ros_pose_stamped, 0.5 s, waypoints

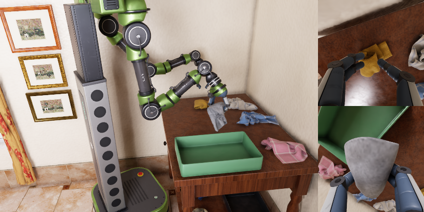R 440 -394 957, 4 -9 -99, -40 91 -10, 20, tips 0 -19 146, 12 18 147, -12 18 147. L 690 75 889, 0 1 -100, 71 -71 -1, 29, tips 0 24 145, 12 -23 147, -12 -22 146. Base. Camera -327 -1252 1542, 39 81 -43, 89 -46 -5
right_pose: {position: {x: 0.4400, y: -0.3943, z: 0.9568}, orientation: {x: -0.205, y: 0.977, z: -0.050, w: 0.011}}
right_gripper: {position: 0.0195}
right_thumb: {thumb_x: 0.0000, thumb_y: -0.0186, thumb_z: 0.1457}
right_index: {index_x: 0.0115, index_y: 0.0179, index_z: 0.1468}
right_middle: {middle_x: -0.0115, middle_y: 0.0181, middle_z: 0.1467}
left_pose: {position: {x: 0.6896, y: 0.0749, z: 0.8891}, orientation: {x: -0.924, y: -0.383, z: -0.002, w: 0.007}}
left_gripper: {position: 0.0292}
left_thumb: {thumb_x: 0.0000, thumb_y: 0.0235, thumb_z: 0.1450}
left_index: {index_x: 0.0115, index_y: -0.0231, index_z: 0.1468}
left_middle: {middle_x: -0.0115, middle_y: -0.0224, middle_z: 0.1464}
base: {forward: 0.0000, left: 0.0000, turn_left: 0.000}

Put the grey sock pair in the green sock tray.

right_pose: {position: {x: 0.4337, y: -0.5628, z: 0.9330}, orientation: {x: -0.166, y: 0.985, z: -0.050, w: 0.008}}
right_gripper: {position: 0.0171}
right_thumb: {thumb_x: 0.0000, thumb_y: -0.0177, thumb_z: 0.1456}
right_index: {index_x: 0.0115, index_y: 0.0170, index_z: 0.1466}
right_middle: {middle_x: -0.0115, middle_y: 0.0168, middle_z: 0.1462}
left_pose: {position: {x: 0.7265, y: 0.0460, z: 0.8278}, orientation: {x: -0.885, y: -0.465, z: -0.001, w: -0.001}}
left_gripper: {position: 0.0290}
left_thumb: {thumb_x: 0.0000, thumb_y: 0.0238, thumb_z: 0.1451}
left_index: {index_x: 0.0115, index_y: -0.0228, index_z: 0.1461}
left_middle: {middle_x: -0.0115, middle_y: -0.0226, middle_z: 0.1461}
